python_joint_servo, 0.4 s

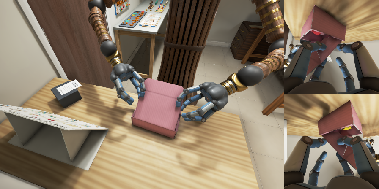R joints 70 67 -107 103 88 -22 -67, 758 -206 932, 57 65 -51, -21 71 68, 54, tips 0 -37 179, 37 0 179, 0 37 179, -36 0 179. L joints 52 49 -87 97 73 -41 -66, 779 22 933, 44 -74 -51, 32 66 -68, 55, tips 0 37 179, 37 0 179, 0 -37 179, -37 0 179. Torso joints 377. Base. Camera 1153 -67 1396, -66 -18 -73, -26 96 0
right.servo_j([1.222, 1.176, -1.873, 1.791, 1.543, -0.382, -1.168])
right.gripper.move(0.054)
right.move_thumb(0.000, -0.037, 0.179)
right.move_index(0.037, 0.000, 0.179)
right.move_middle(0.000, 0.037, 0.179)
right.move_ring(-0.036, 0.000, 0.179)
left.servo_j([0.905, 0.853, -1.526, 1.686, 1.278, -0.710, -1.154])
left.gripper.move(0.055)
left.move_thumb(0.000, 0.037, 0.179)
left.move_index(0.037, 0.000, 0.179)
left.move_middle(0.000, -0.037, 0.179)
left.move_ring(-0.037, 0.000, 0.179)
torso.move(0.377)
base.move(0.000, 0.000, 0.000)

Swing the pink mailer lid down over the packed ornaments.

right.servo_j([1.260, 1.115, -1.893, 1.790, 1.544, -0.333, -1.300])
right.gripper.move(0.052)
right.move_index(0.038, 0.001, 0.179)
right.move_middle(0.002, 0.036, 0.179)
right.move_ring(-0.037, 0.000, 0.179)
left.servo_j([0.951, 0.801, -1.561, 1.690, 1.278, -0.642, -1.283])
left.gripper.move(0.053)
left.move_index(0.038, -0.001, 0.180)
left.move_middle(0.002, -0.035, 0.179)
